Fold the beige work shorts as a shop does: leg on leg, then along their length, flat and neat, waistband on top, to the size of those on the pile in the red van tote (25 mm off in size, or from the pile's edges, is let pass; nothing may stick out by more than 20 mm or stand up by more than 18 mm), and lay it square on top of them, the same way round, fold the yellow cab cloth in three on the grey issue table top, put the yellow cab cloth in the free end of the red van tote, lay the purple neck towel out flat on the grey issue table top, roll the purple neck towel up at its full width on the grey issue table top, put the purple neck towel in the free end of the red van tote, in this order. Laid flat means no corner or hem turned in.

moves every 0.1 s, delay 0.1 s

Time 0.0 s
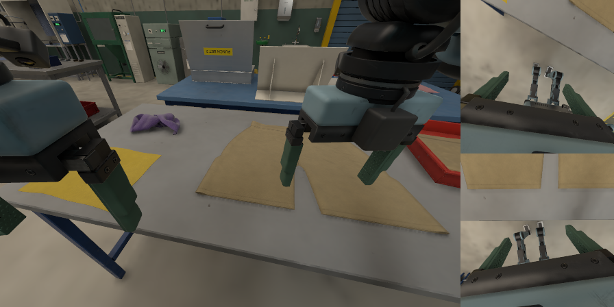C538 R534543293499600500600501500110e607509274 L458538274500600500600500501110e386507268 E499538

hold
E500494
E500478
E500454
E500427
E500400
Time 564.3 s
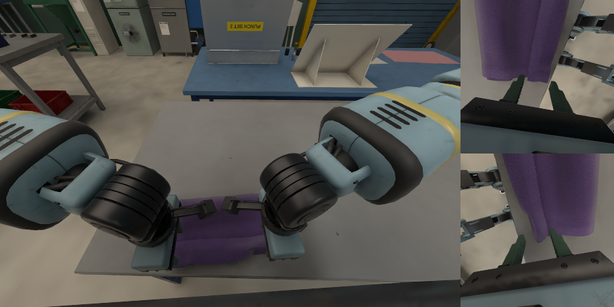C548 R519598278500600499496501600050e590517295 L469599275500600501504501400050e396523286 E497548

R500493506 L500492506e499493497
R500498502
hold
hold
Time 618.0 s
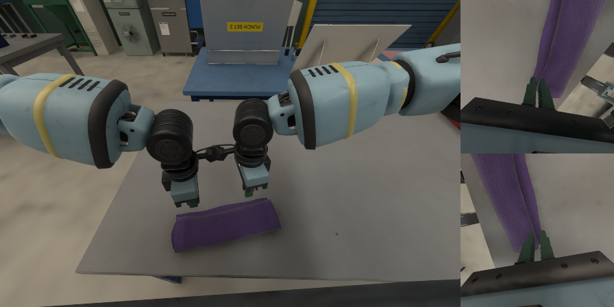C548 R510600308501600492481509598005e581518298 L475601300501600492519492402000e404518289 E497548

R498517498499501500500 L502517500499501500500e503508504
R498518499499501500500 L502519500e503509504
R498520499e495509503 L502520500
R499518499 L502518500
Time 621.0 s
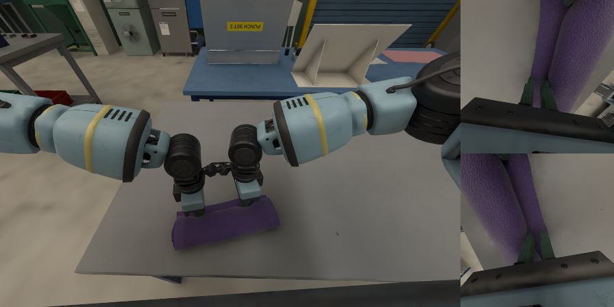C548 R509615307502599487483513598014e576528301 L477615300502599487517487402014e408528293 E497548

hold
R500502504500500500513 L499502504500500500513
R499502506 L498502506501500500500
R499502507501500500500 L498502507
R499502507 L498503507501500501500
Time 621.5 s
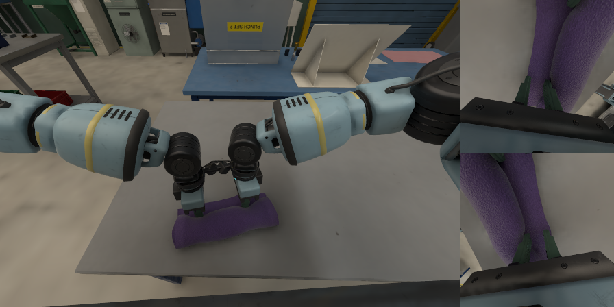C548 R508615308502599487483513598026e576528301 L476615301502599488517488402026e407528293 E497548

R500502505501500500500
hold
hold
R500502502500500500517 L499503503501500500517
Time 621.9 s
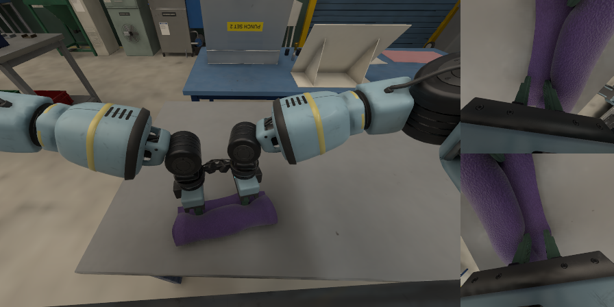C548 R508615309502599489483511598026e576528301 L476615302502599489517489402026e408528293 E497548

R500502504501500500500 L498502505
R500502505 L498503505501500500500
R499503505501500500500 L498503505
R499503505501500500500e497498500 L498503505501500501500e503497501
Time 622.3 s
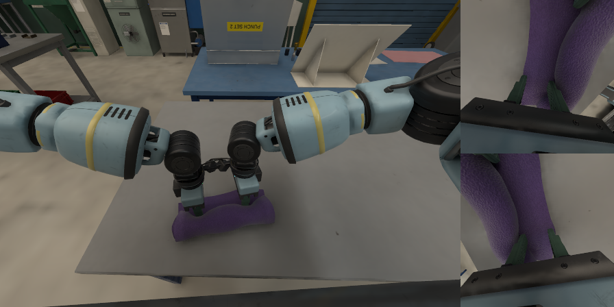C548 R508615311502599490483510598043e576528301 L476615304502600491517491402042e407528293 E497548

R500503505501500500500 L498503506
R500502504501500500500
L499503501500500500500
hold
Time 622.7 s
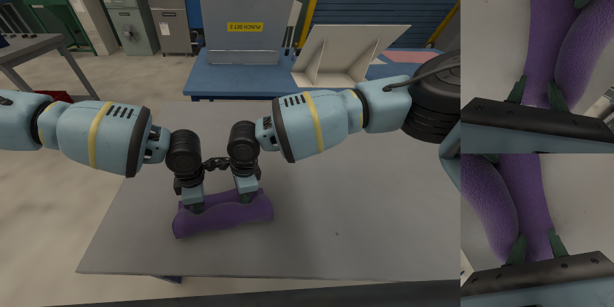C548 R508615312501600492483508598043e575528301 L476615305501600492517492402042e408527293 E497548

hold
hold
R500498502 L499499502
R500494504 L499495504
R500492508501500500500 L498492507501500500500
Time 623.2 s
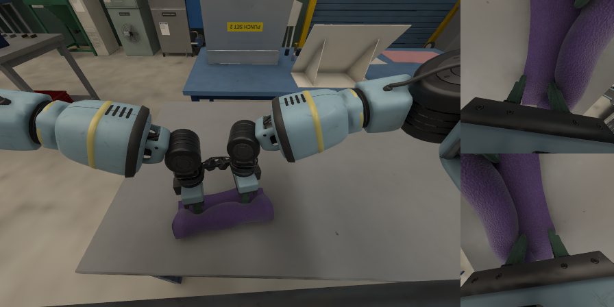C548 R508614312501600492483508598043e575528301 L475615306501600492517492402043e408527293 E497548

R499491510502500500500 L497490509
R499490509502500501500 L497489509502500500500
R500489507502500501500 L497489508503500501500
R502486504503500501500 L498487504504500501500
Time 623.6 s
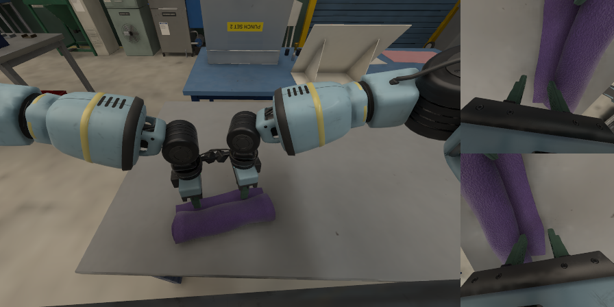C548 R508610316500600494482506598043e576526301 L474611309501600495517495402043e407525292 E497548

R502483500504500501500 L498484499504500501500
R503482496505500501500e505483495 L498482495504500501500
R504483494505500500500 L498482494504500501500
R504487493505500501500 L499486493505500501500e499485495
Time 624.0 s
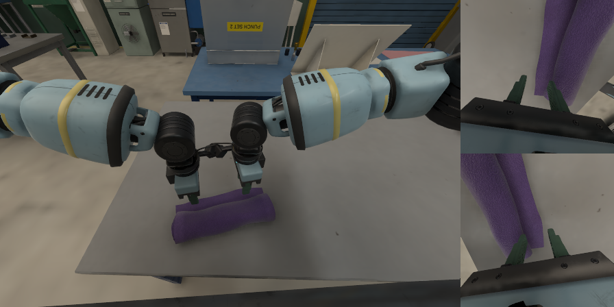C548 R509603316499600501482499598043e578521299 L473604308500600501517501401043e405520290 E497548

R504491492505500501500 L500490491505500501500e500487496
R505494490505500501500 L500494488505500501500e499488496
R505496486505500501500 L500496486505500501500
R505497484506500501500 L501497484505500501500
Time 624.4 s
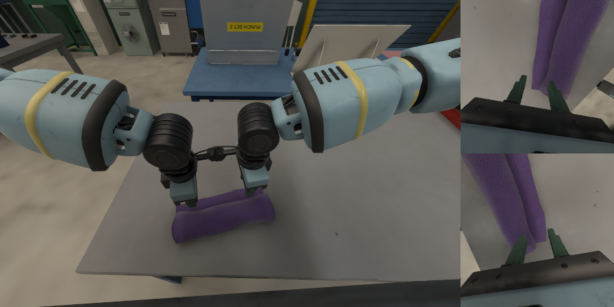C548 R510600312498600508482492598043e581515297 L473600304498600509517509402043e405515288 E497548

R506497483506500501500 L502497483505500501500
R506498482505500501500 L502498482505500501500
R505499483505500501500 L503499482505500501500
R504499484505500501500 L503500484505500501500
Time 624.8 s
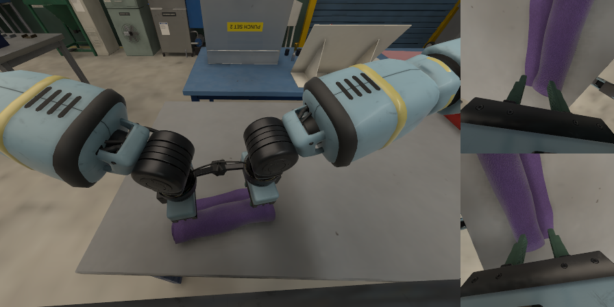C548 R513598304497599517483483597043e584512295 L474599297497599517517517403043e406512288 E497548

R504500485504500501500e500493497 L502500486505500501500
R504501487504500501500 L502501487504500501500
R503502488504500501500 L502502488504500501500e512494502
R503503489503500501500 L502503489504500501500
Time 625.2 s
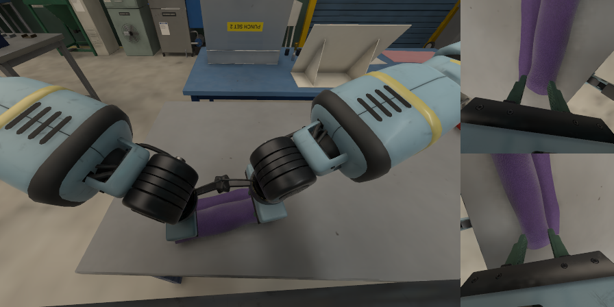C548 R514598298495597524483476596043e585509294 L475599291496597524517524404043e410510288 E497548

R502503490503500501500 L502504490503500500500
R502503492503500500500 L502504492502500500500
R501503494502500500500 L501503493502500501500
R501502496501500500500
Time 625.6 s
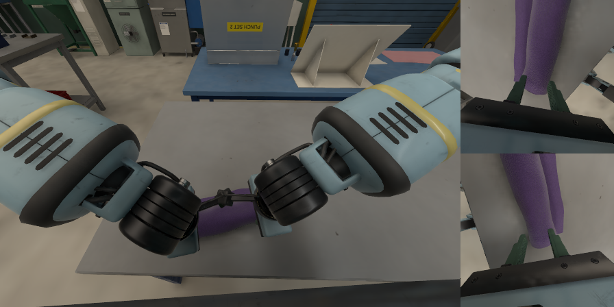C548 R515600294495596528483471594043e584510294 L476600287495596528517529406043e414509289 E497548

hold
L500500500
hold
hold
R500502501502500500500 L500502499502500500500
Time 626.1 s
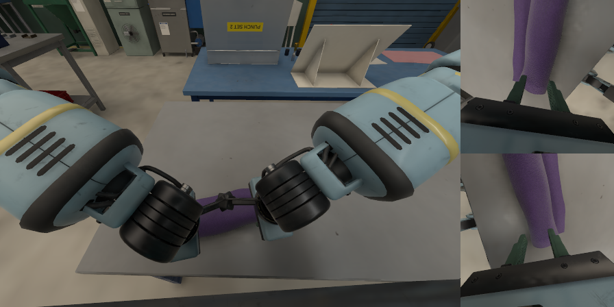C548 R515600293495596529483471594043e583510294 L476601286495596529517529406043e416509290 E497548

R500504501503500501500 L500504499503500500500
R500507501504500501500 L500507499504500501500
R500508501505500501500 L500508499505500501500
R500508501505500501500 L500508499505500501500
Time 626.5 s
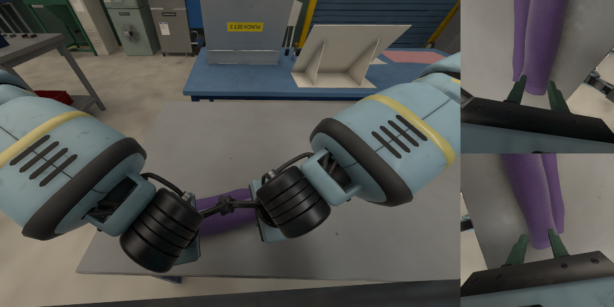C548 R515602294494594532484467593043e582511295 L476602286494594533517533407043e418510291 E497548

R500508501506500501500 L500508499506500501500
R499509502507500501500e490507505 L500509498507500501500
R499509502507500501500e489507505 L500510499507500502500
R500509501508500502500e490509505 L500509500507500502500
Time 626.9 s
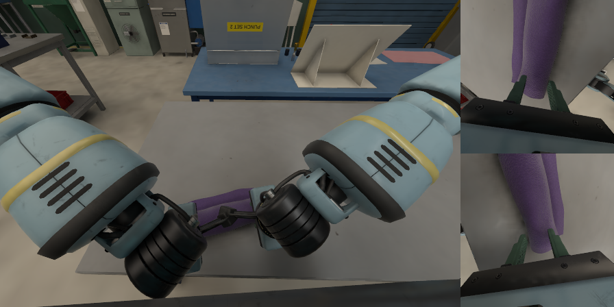C548 R515606294493591541484459590043e579514297 L476606285493591541516542411043e424513293 E497548

R500509499508500502500 L500509500508500502500
R500508499508500502500 L500508500508500501500e521508504
R500506500507500501500 L500507500508500501500
R500505502507500501500 L500505501507501501500
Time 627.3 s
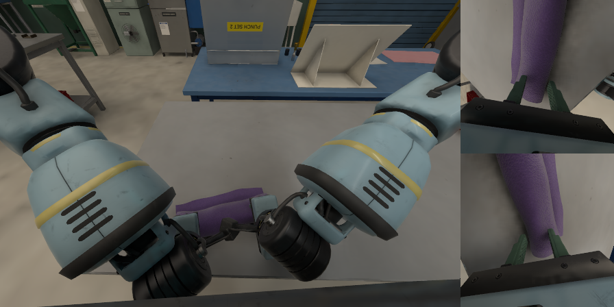C548 R515609295491586551485448584043e575519299 L476610285491585551515552416043e433517295 E497548

R499504503507500502500 L500504502506501501500
R499502503506500501500 L499503504506500501500
R499501503504500501500 L499502504505500501500
R499501502 L500501502503500501500
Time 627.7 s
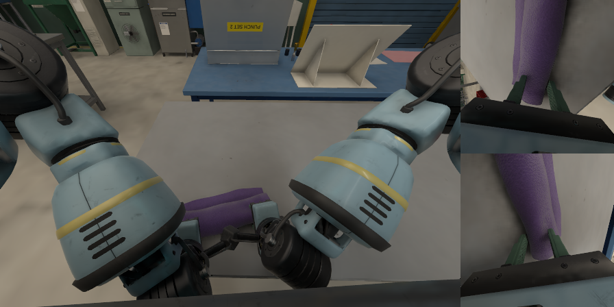C548 R515611296489580559486440579043e571523301 L476612286490580559514560421043e439520296 E497548

R500501501501500500500
hold
hold
R500501501500500500490 L500501501500500500490
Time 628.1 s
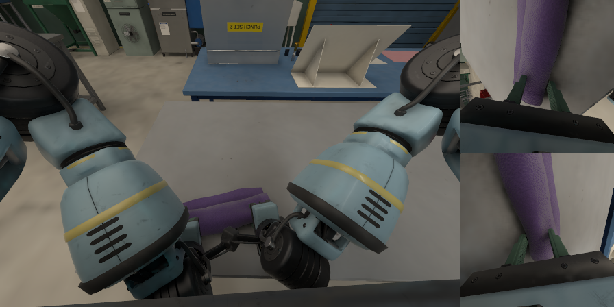C548 R515611296489579561486438577043e571524301 L476612287489578561514562423043e441521296 E497548

R500502501
R500502501501500500500 L499502501500500500496
R500502501501500500497 L499502501501500500500
hold
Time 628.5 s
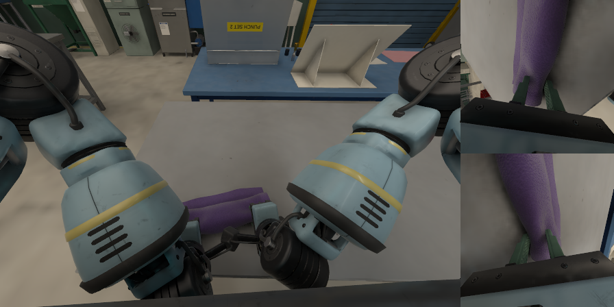C548 R515612296489578561486438577033e570525301 L476612287489578561514562423031e441521296 E497548

hold
hold
R499502501500500500490 L500502501500500500490
R499503502500500500490 L500504502500500500490
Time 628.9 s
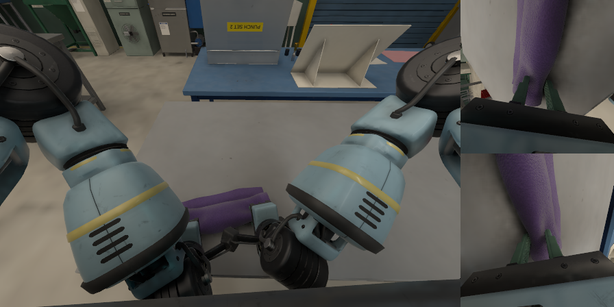C548 R515612297489578562486438577031e570525301 L476613287489578562514563424031e441521296 E497548

R500503502500500500490 L500504503500500500490
R500503502500500500490 L500503502499500500490
R500502501500500500492 L499503501499500500492
R500502501500500500492 L499502501500500500492
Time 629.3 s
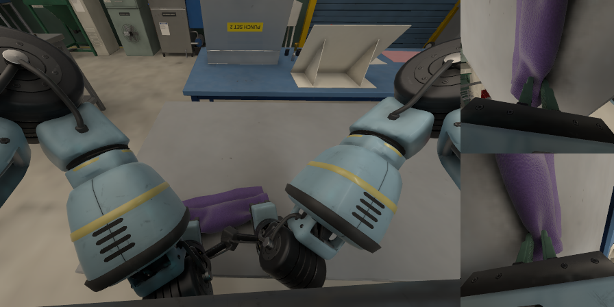C548 R514613297489578562487437577017e570526302 L476613288489578562514563424017e441522297 E497548

R500502501500500500492 L500502501500500500493
R500502501499500500492 L500503501499500500493
R500501501499500500492 L500503500499500500493
hold
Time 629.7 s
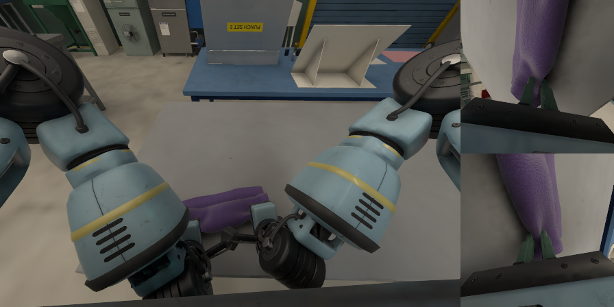C548 R514613297489578562487437577015e570526302 L476613288489577563514564424014e441522297 E497548

hold
hold
hold
R500501501498500500500 L499501501497500500500
R500499501496500499500 L499500502495500499500
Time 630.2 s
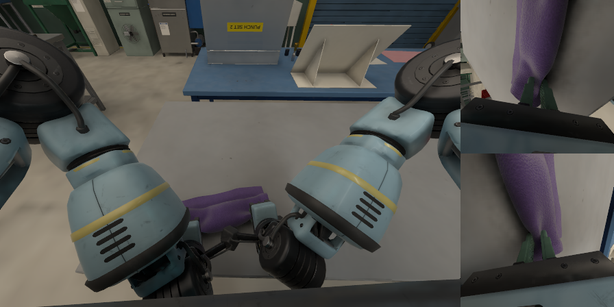C548 R514613297489578561487438577015e571526302 L476613288489577563514564424014e441522297 E497548

R500498502494500498500 L499499502493500499500
R500497502493500498500 L499498502492500499500
R500496502492500499500e508485495 L499497502491500499500
R500495501491500499500 L499497502490500499500
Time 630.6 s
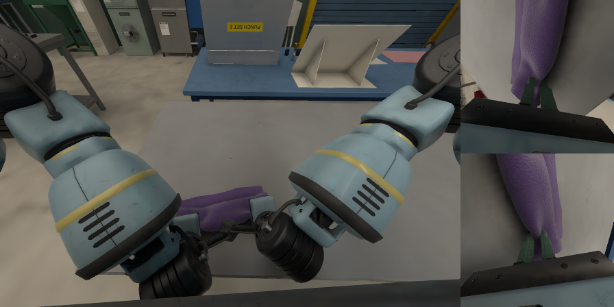C548 R515612298491583554485445582015e573522301 L475612289490583555515556418013e435519296 E497548

R500495501490500498500 L499496502490500498500e480487494
R500495501490500498500 L500495502490500497500
R500494501489500498500 L500494502489499498500
R500493501488500497500 L499494501487499498500
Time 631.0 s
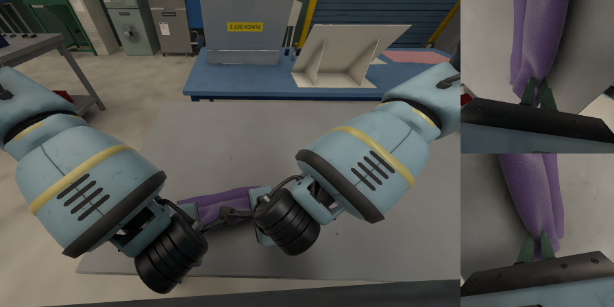C548 R514609298492590542484457589014e577516298 L475610289493590543516544411012e427514294 E497548

R500493501487500497500 L499494500487500498500
R499493501487500497500 L500493500487500497500
R500493500487500497500 L501493500486500497500
R501493500486500497500 L501492501486500497500
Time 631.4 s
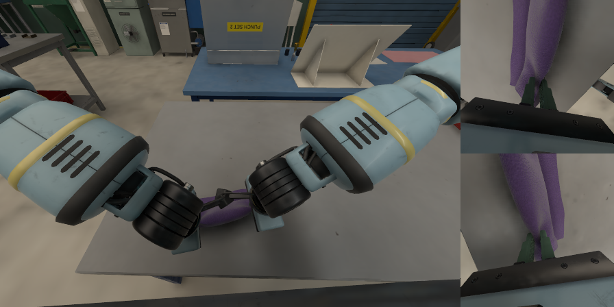C548 R514606299496597524483476595014e580511296 L475607290496597525517525405011e417511291 E497548

R500493500486501498500 L500493500486500497500
R500494499486501497500 L500494500486500497500
R500496499486500497500 L501496500486500497500
R500498500485500497500 L500497500485500497500
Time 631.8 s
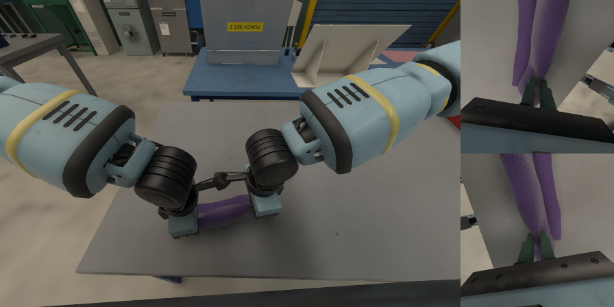C548 R514603298499600504483496598013e583512295 L475604290500600504518504402011e409512289 E497548

R500498500485500497500 L500498499485500497500
R500498500485500497500e496510504 L500498500485500497500e493511501
R500498499485500497500 L500498500485500498500
R500498499486500497500 L500498500486500498500
